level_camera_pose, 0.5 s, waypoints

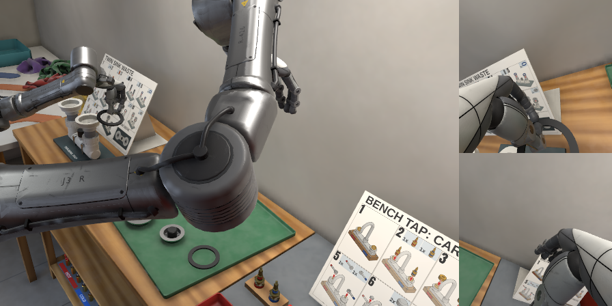R 79 353 770, 0 100 0, 89 0 47, 104, tips 9 -10 133, 25 112 135, 7 113 135, -11 113 131. L -356 629 1291, 0 100 -1, -38 0 -93, 0, tips 18 -42 123, 19 -61 124, 7 -48 72, -11 -45 64. Base. Camera 843, 3 51 86, 100 -5 0
R520588442500600500589500547104t500500500i500500500m500500500r500500500 L411657573500600499462500407000t500500500i500500500m500500500r500500500 B500500500

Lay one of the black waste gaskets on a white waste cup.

L389657596500600500485500401000t500495498i500504498m500500499
